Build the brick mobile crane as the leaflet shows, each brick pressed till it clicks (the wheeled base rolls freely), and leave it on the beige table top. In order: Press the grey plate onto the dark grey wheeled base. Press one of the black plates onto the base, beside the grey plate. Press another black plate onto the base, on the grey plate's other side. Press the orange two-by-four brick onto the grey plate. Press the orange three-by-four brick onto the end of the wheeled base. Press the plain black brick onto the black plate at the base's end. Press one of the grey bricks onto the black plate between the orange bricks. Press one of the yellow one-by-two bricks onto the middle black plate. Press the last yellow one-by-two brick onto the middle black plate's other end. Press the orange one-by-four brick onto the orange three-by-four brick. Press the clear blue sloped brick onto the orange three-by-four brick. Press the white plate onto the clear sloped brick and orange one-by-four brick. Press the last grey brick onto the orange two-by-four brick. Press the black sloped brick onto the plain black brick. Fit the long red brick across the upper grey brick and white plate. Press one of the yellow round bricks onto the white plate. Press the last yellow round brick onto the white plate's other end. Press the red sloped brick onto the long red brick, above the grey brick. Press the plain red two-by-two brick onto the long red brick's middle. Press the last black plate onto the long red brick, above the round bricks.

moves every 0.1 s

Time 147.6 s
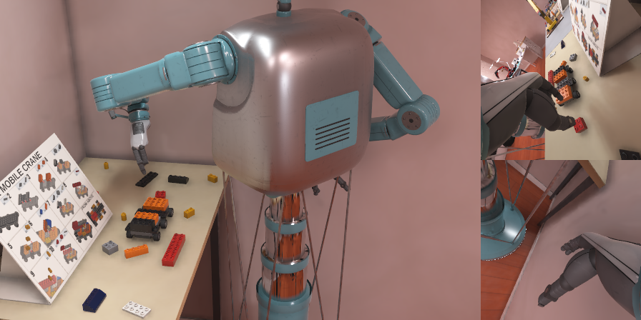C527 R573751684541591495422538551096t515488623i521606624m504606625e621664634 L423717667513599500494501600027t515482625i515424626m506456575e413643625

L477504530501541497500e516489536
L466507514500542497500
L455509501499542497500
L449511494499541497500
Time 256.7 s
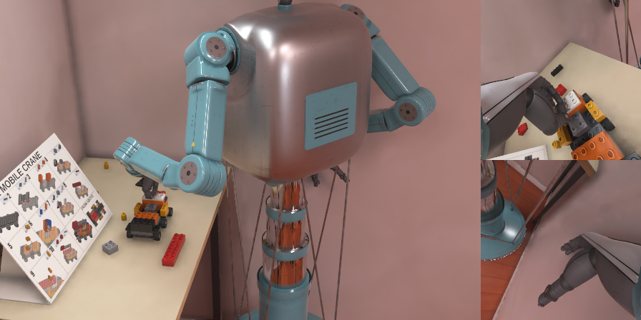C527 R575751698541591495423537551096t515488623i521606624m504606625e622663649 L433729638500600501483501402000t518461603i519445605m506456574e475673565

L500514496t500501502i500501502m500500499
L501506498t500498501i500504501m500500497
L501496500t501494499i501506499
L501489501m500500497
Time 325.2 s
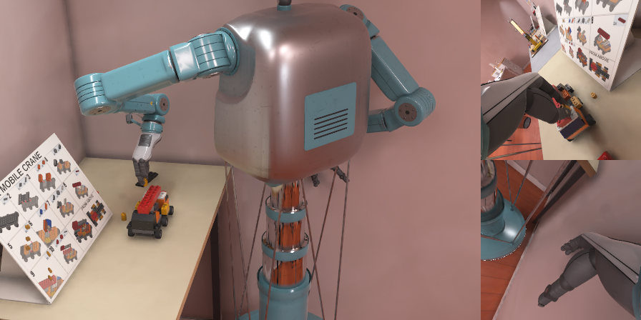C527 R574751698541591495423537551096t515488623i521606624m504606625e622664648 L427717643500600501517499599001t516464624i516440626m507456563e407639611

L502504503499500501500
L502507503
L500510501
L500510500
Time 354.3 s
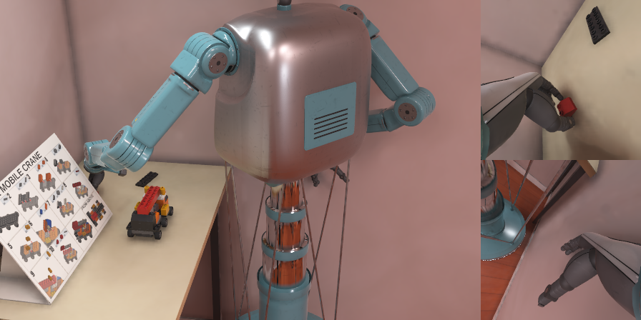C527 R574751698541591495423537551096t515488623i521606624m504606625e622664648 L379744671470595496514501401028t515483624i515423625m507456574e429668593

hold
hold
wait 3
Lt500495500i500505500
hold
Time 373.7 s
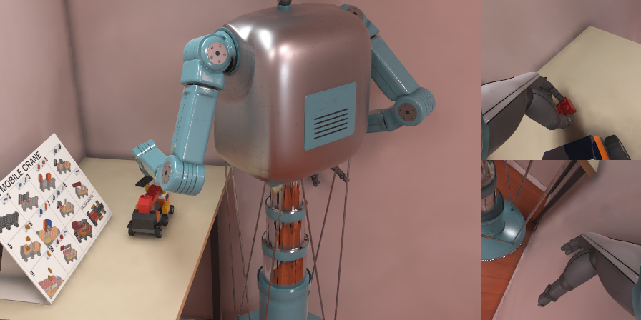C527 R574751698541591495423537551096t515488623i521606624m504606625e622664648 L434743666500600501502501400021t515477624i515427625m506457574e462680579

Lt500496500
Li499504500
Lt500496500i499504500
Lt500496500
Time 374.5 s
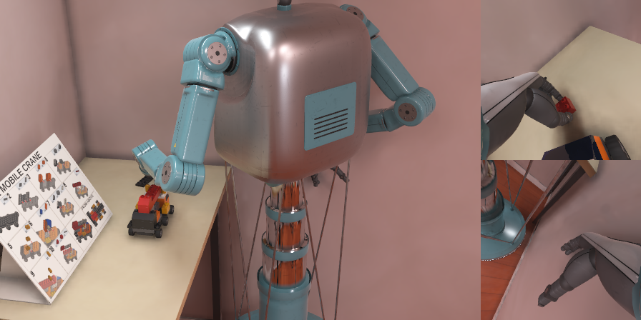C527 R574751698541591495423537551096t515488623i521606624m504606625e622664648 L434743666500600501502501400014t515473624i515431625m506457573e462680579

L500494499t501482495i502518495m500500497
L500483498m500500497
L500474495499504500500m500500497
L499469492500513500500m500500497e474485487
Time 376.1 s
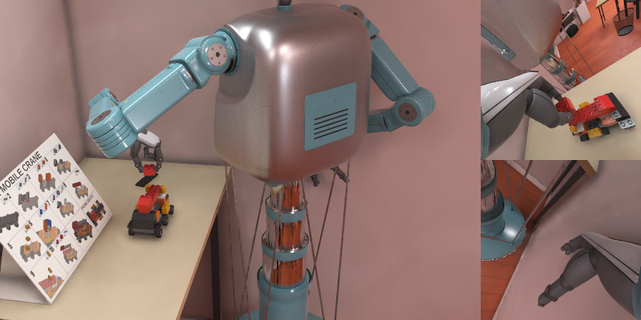C527 R574751698541591495423537551096t515488623i521606624m504606625e622664648 L432703634500600500400500494014t515472624i515432625m506456563e424646569

L497522476500526500500
L498522483500513500500
L499517489
L500509495
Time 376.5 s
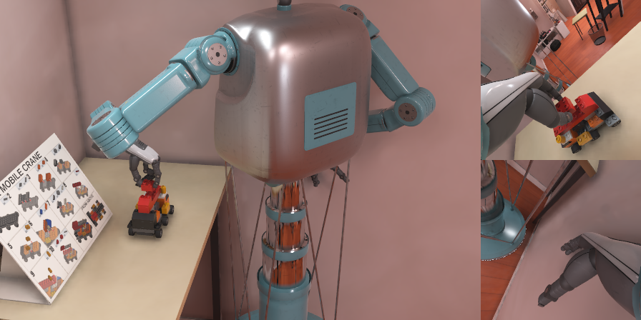C527 R574751698541591495423537551096t515488623i521606624m504606625e622664648 L432712626501600500402500517014t515472624i515432625m506456563e425647569

hold
hold
hold
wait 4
L499502500
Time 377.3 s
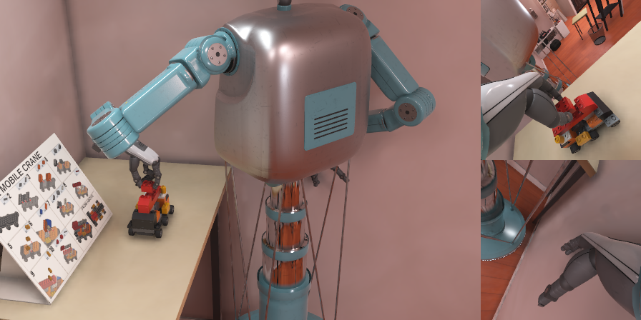C527 R574751698541591495423537551096t515488623i521606624m504606625e622664648 L432713626500600500401500517014t515472624i515432625m506456563e425647569

L498505501
L499508501
L500510500
L500511499
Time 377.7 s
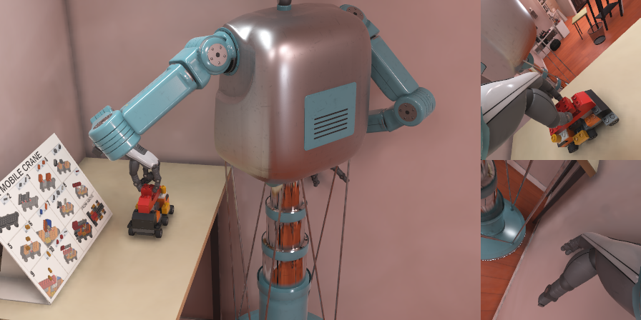C527 R574751698541591495423537551096t515488623i521606624m504606625e622664648 L431716626500600500401500517014t515472624i515432625m506456563e425649570

L499509499
L500505499
L500503499
hold
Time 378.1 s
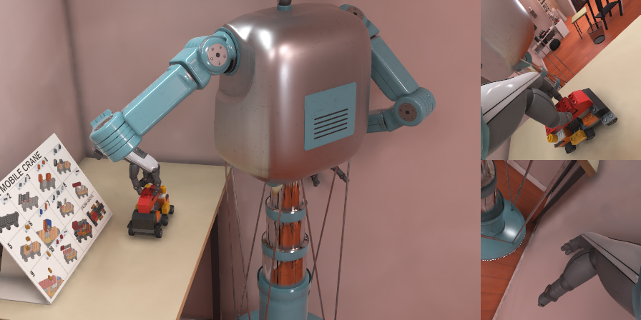C527 R574751698541591495423537551096t515488623i521606624m504606625e622664648 L431718626500600500401500517014t515472624i515432625m506456563e426650570

L500501499
L499500499
L499500499
L500500499
hold
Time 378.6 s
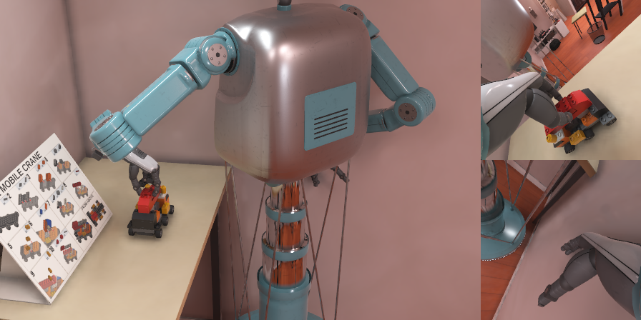C527 R574751698541591495423537551096t515488623i521606624m504606625e622664648 L431718626500600500401500517014t515472624i515432625m506456563e426650570

hold
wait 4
L500501500499500500500
hold
hold
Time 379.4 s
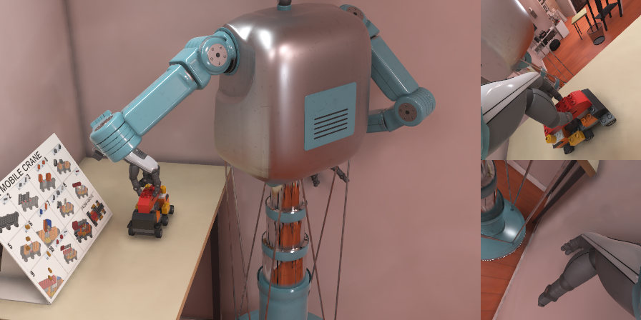C527 R574751698541591495423537551096t515488623i521606624m504606625e622664648 L431719625500600499401501517014t515472624i515432625m506456563e426650570

L500501500
hold
L500502500
L500504501
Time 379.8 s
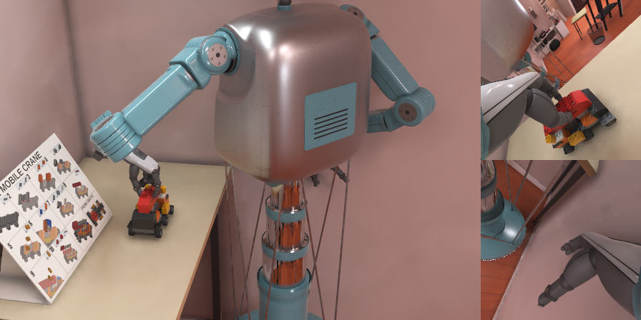C527 R574751698541591495423537551096t515488623i521606624m504606625e622664648 L431719625500600499401500517014t515472624i515432625m506456563e426650570

L499505501
L499504500
L499503499
hold
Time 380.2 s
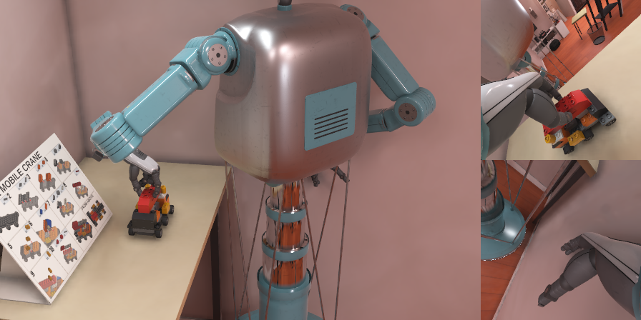C527 R574751698541591495423537551096t515488623i521606624m504606625e622664648 L431719626501600499401501517014t515472624i515431625m506456563e426650570

hold
L500502500
hold
hold
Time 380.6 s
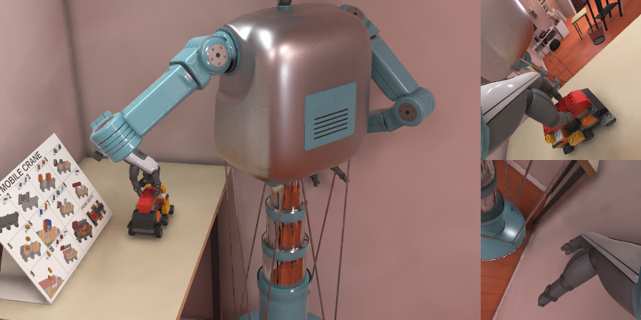C527 R574751698541591495423537551096t515488623i521606624m504606625e622664648 L431719626500600499401501517014t515472624i515432625m506456563e426650570

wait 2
L499501501t501491498i501509498
L499500501t499500500i500501500
Lt500501500i500499500
L500500500t500502500i500499500
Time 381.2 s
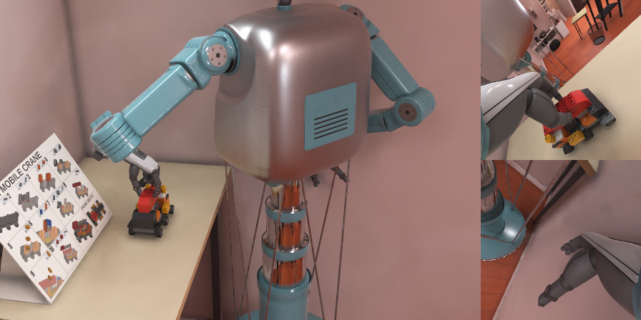C527 R574751698541591495423537551096t515488623i521606624m504606625e622664648 L431719626501600499401501517015t515473624i515430625m506456563e426650570

L500498500t500502500i500499500
L500495500t500503500i500498500
L500491500t500507500i500495500m500501504
L500488500i501495500m500501507
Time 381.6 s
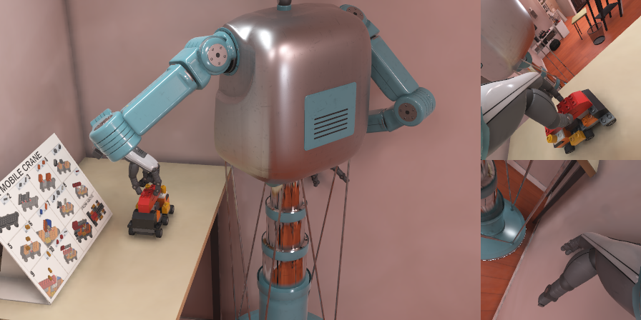C527 R574751698541591495423537551096t515488623i521606624m504606625e622664648 L431717626500600499401500517020t514477624i515427625m506456564e426649570

L500487500t501504500i501498500m500501507
L500488500m500500506
L500493500i500501500m500499504
Lm500499503
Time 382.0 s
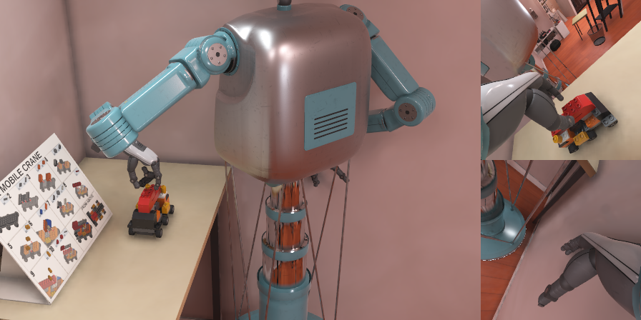C527 R574751698541591495423537551096t515488623i521606624m504606625e622664648 L431713626500600499401500517025t515481624i516425625m506457571e424646569

hold
Lm500500501
Lm500500501
Lt500494500i500505500
Lt500489500i500510500
Lt500488500i500511500
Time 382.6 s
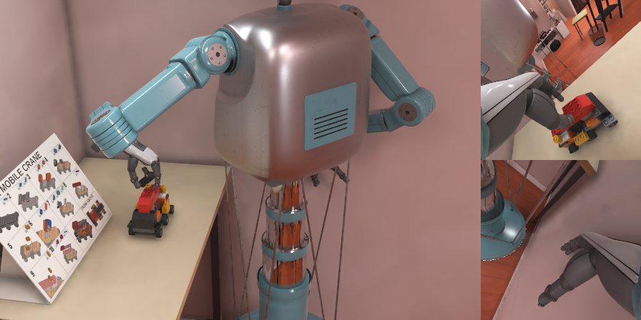C527 R574751698541591495423537551096t515488623i521606624m504606625e622664648 L431713626500600499401500517019t515476624i515429625m506456574e424646569

Lt500489500i500511500
Lt500495500
L501500499t501494498i501507498m500500499
Lt500499500i500501500m500500501
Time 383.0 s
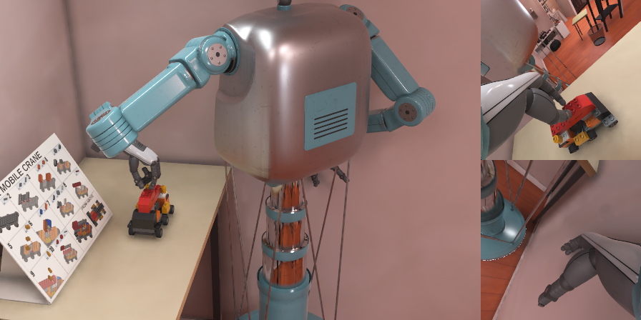C527 R574751698541591495423537551096t515488623i521606624m504606625e622664648 L431713626500600499401500517004t515467624i516439625m506456574e424646569

Lt500499500i500502500m500501500
Lt501489497i502511497m500500498
Lt499500500i500500501m500500499
L500501500t500498500i500501500
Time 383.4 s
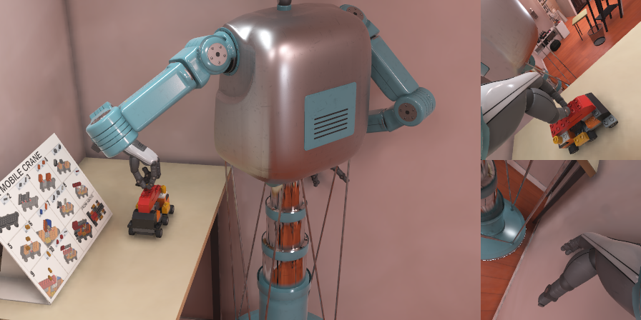C527 R574751698541591495423537551096t515488623i521606624m504606625e622664648 L431712626500600499401500517000t516460623i517447624m506457573e424646569

L500503500t500491497i501508497m500500499
L500507500t500501500i500501499m500500501
L499510500t500492497i501509497m500500499
L498511500t499504502i499496502m500500502
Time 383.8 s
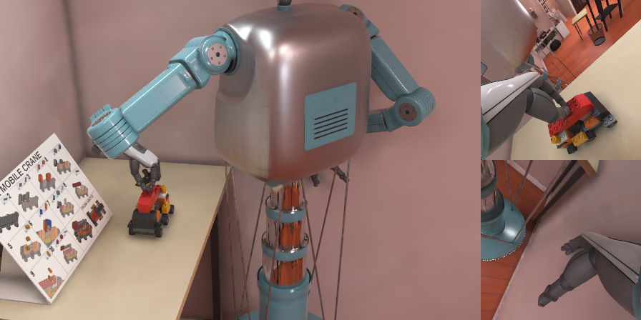C527 R574751698541591495423537551096t515488623i521606624m504606625e622664648 L431714626500600500402501517000t516460623i517448623m506457573e425647569

L498512500t500499500i500499500m500500501
L498513499t501493498i501507497m500500498
L499513499t501490496i502512495
L501509498m500500497
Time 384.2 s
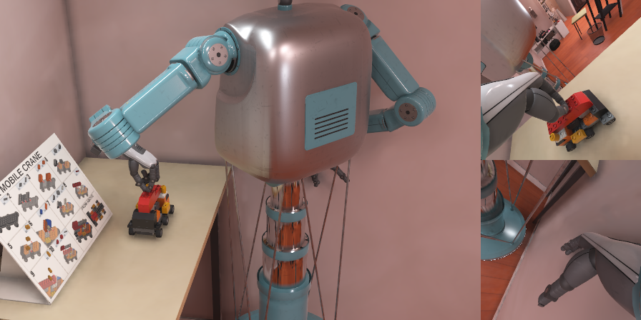C527 R575751698541591495423537551096t515488623i521606624m504606625e622664648 L430715626500600500401500517000t516455621i516445624m506456573e425648570

L504502497t501491497i503515494m500500497e504502496
L505495497m500500497
L503489499t501490497i502512495m500500497
L497485505t499506503i498496502m500500505
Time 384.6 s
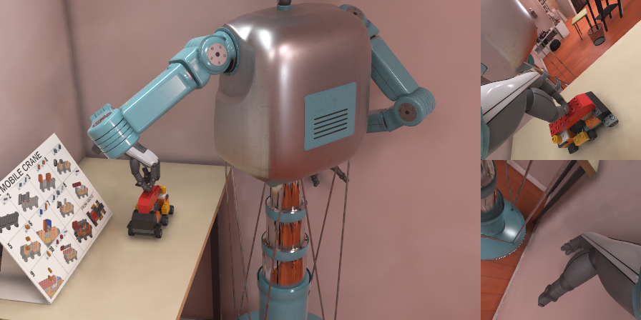C527 R574751698541591495423537551096t515488623i521606624m504606625e622664648 L431714625500600499401500517000t516457622i518447624m506456569e425647569

L491486515t499506502
L489490517m500500502
L494495510m500500502
Lm500500501
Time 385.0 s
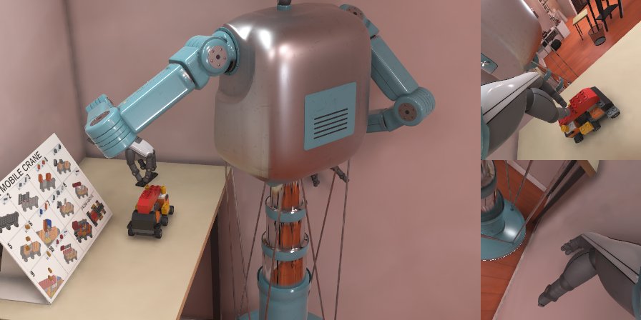C527 R574751698541591495423538551096t515488623i521606624m504606625e622664648 L428709631500600499401500517000t515462624i516444626m506456573e423648573

hold
L500500500
hold
hold
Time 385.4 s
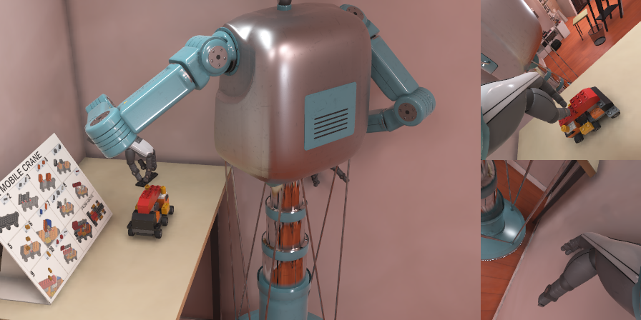C527 R574751698541591495423537551096t515488623i521606624m504606625e622664648 L428709631500600499401500517000t515463624i516443626m506456574e423648573

hold
Lt500502500i500497500
Lt500512502i499485502
Lt500529503i498468502
Lt500540501i498459499
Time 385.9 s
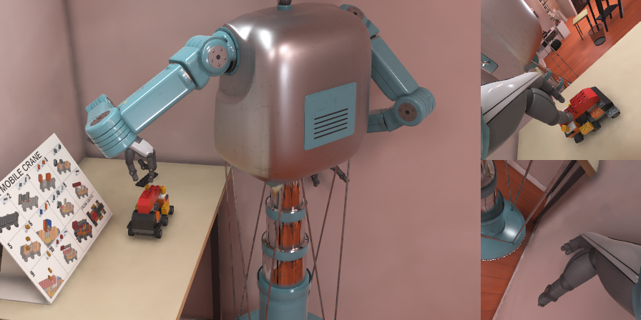C527 R574751698541591495423537551096t515488623i521606624m504606625e622664648 L428709631500600499401500517016t515474626i515429628m506456574e423648573

Lt501535498i500465496
Lt500525496
Lt500513497
Lt500506498
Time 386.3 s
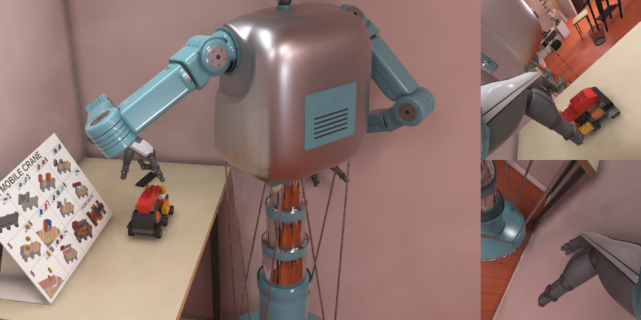C527 R574751698541591495423537551096t515488623i521606624m504606625e622664648 L428709630500600499401500517070t515511623i515395624m506456574e423648573

hold
hold
hold
hold
L500500507501507500500t500489502i500511502
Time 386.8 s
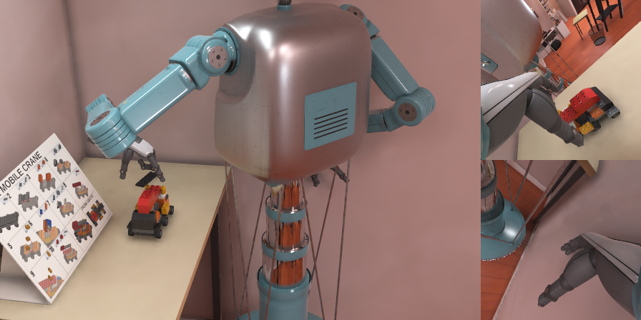C527 R574751698541591495423537551096t515488623i521606624m504606625e622664648 L428709630500600499401500517072t515512623i515394624m506456574e423648573

L499500515501516500500t500485501i500517500e493511523
L498500525500526501500t500485498i500516497e488512538
L497500531500533501500t500489493i500512490e486510549
L497499535500537500500t500489487i501511484e485506556
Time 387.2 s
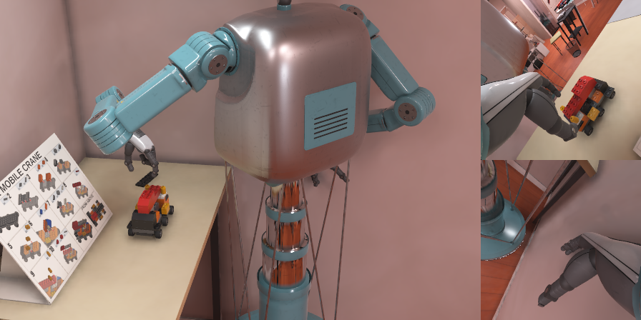C527 R574751698541591495423538551096t515488623i521606624m504606625e622663648 L427709641500600500416500555042t515494620i515416619m506456574e418653587

L497500536500539500500t500489485i501511487e486500557
L497500537500540501500t500494490i500503492e488494557
L497499537500540501500t500494494i500503498e491489555
L497499537500540501500i500501499e494484552
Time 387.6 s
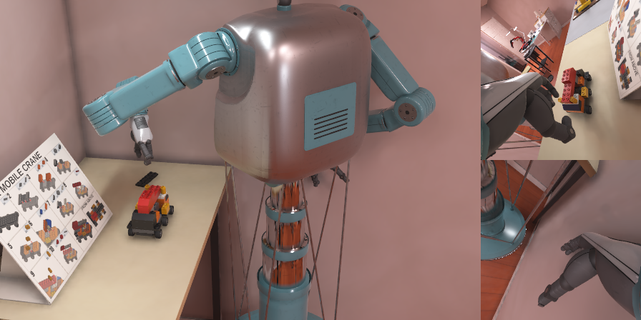C527 R574751698541591495423538551096t515488623i521606624m504606625e622664648 L425709656500600500459500591029t516484608i516423608m506456574e412651610

L497499536500539500500t501493498i501507498m500500498e497482549
L497500536500539500500t500499499i500501499m499500500e499479547
L497500536501540500500i500499500m500500501e500475545
L497500537501540500500t500502500m500500501e502470543
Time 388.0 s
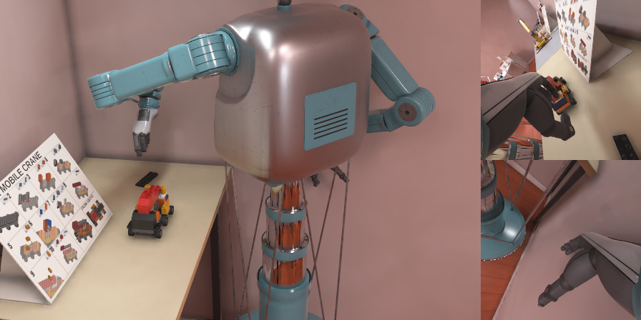C527 R574751698541591495423538551096t515488623i521606624m504606625e622664648 L423709670500600500508500600025t516481606i516426607m506456574e411642630

L497500536500540500500i500499501e505472539
L497502534500540501500e508482531
L497505532500540500500
L498510527500540500500
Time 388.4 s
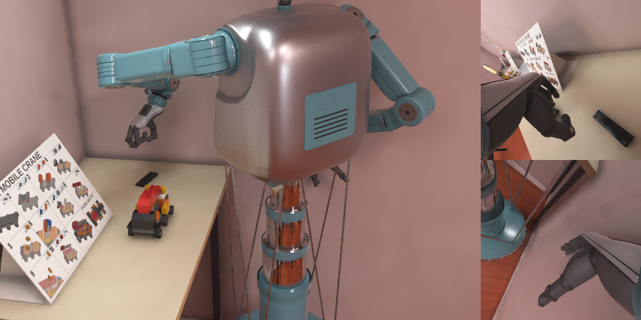C527 R574751698541591495423538551096t515488623i521606624m504606625e622664648 L421710686500600500567500574026t516482606i516425608m506456574e413634644

L499517520501540500500
L500524512501540500500
L500530506500540500500
L500534502500540500500
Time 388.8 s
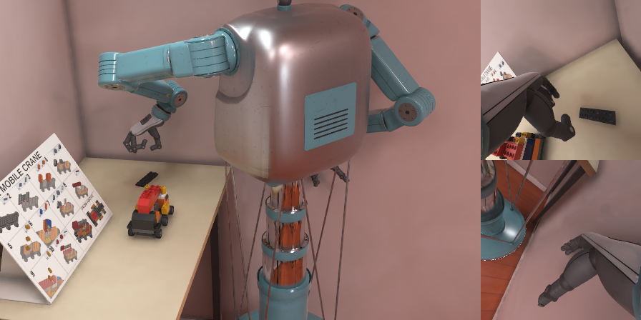C527 R574751698541591495423537551096t515488623i521606624m504606625e622664648 L420720691499600500597501525026t516482606i516425608m506456574e414635645

L500536500501539499500
L500536499501538499500
L501534498500536500500
L501527498500529500500
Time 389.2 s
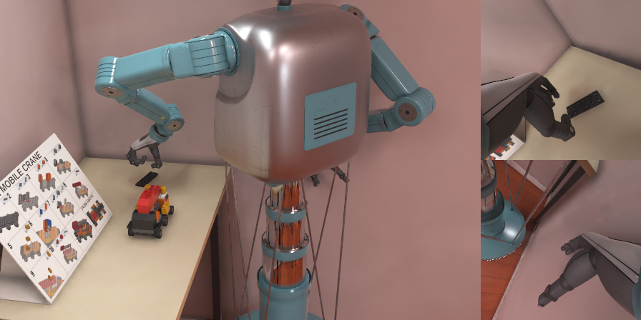C527 R574751698541591495423537551096t515488623i521606624m504606625e622664648 L420734691499600499596501472026t516482606i516425608m506456574e413638641

L501519498501520499500
L500510499501511499500
hold
L500501500
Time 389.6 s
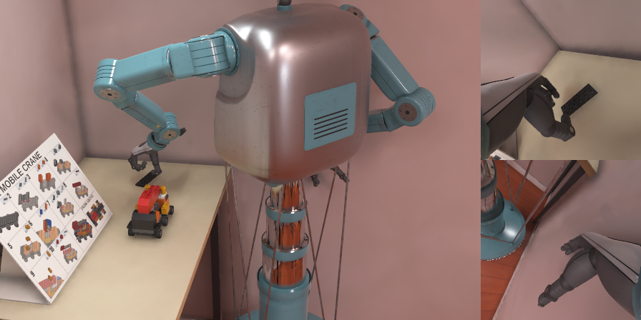C527 R574751698541591495423537551096t515488623i521606624m504606625e622664648 L420738690500600500591501459026t516482606i516425608m506456574e412639639

hold
hold
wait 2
L499507509
L499513517
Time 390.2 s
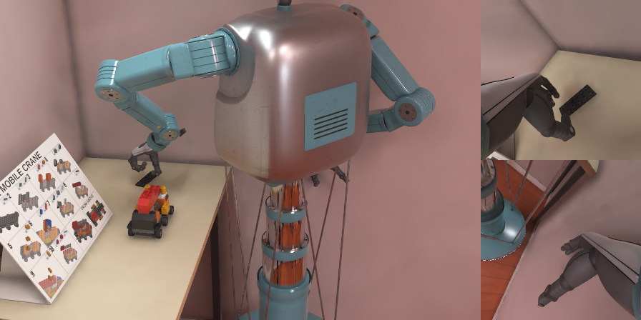C527 R574751698541591495423537551096t515488623i521606624m504606625e622664648 L420740693500600500591500459026t516482606i516425608m506456574e413640640

L499517518
L499518514500499500500
L499518507
L500516503
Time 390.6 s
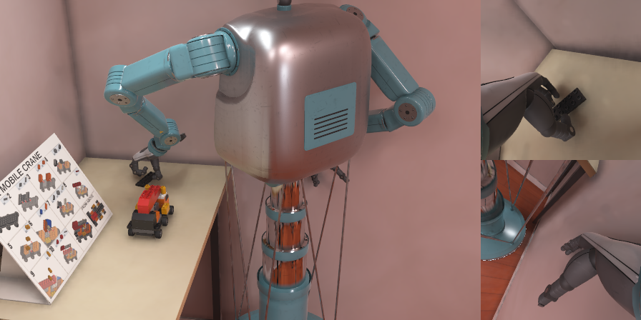C527 R574751698541591495423537551096t515488623i521606624m504606625e622664648 L420747697500600500592500460026t516482606i516425608m506456574e418645645

L500510500
hold
hold
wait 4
Lt501495500i500505500
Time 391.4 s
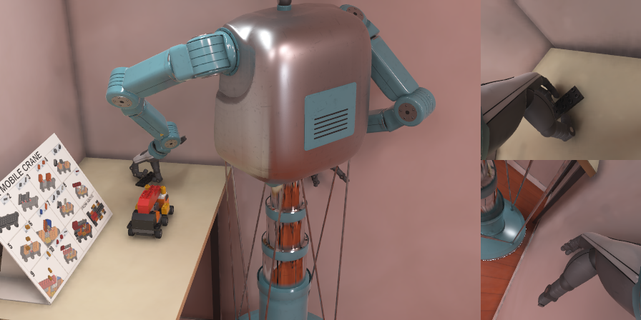C527 R574751698541591495423537551096t515488623i521606624m504606625e622664648 L420749698500600500592501460026t516482606i516425607m506456574e419647645

L500501500
hold
Li500505500
hold
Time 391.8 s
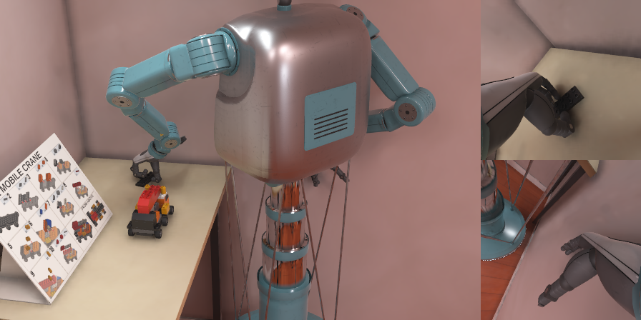C527 R574751698541591495423537551096t515488623i521606624m504606625e622664648 L420749697500600500592500460018t517477606i517431607m506456574e419647645

Lt500501500i501505500
Lt500504500i501505500
Lt500499500i500502500
Lt501492498i501505498m500500497
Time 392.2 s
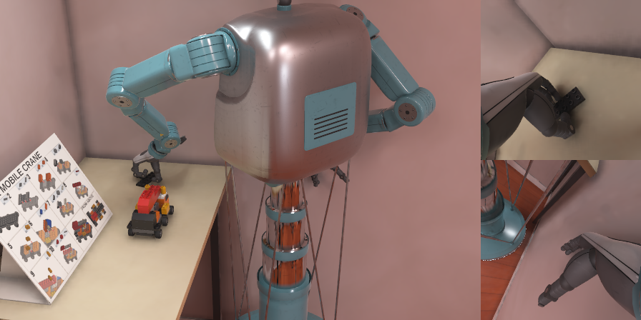C527 R574751698541591495423537551096t515488623i521606624m504606625e622664648 L420749698500600500592500460018t517478606i518434607m506456574e419647645

Lt501485496i501509496
Lt501486495i502511494m500500497
Lt501485495i502514494m500500497
Lm500500497
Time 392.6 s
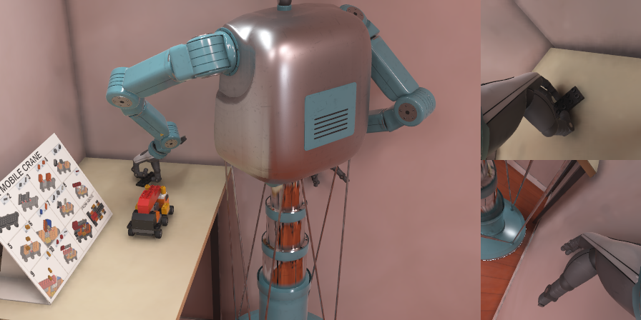C527 R574751698541591495423537551096t515488623i521606624m504606625e622664648 L420749697500600500592500460016t517476607i517433608m506456570e419647645

Lm500500497
L499500500t501485494m500500497
L499497500
L499494500m500500497
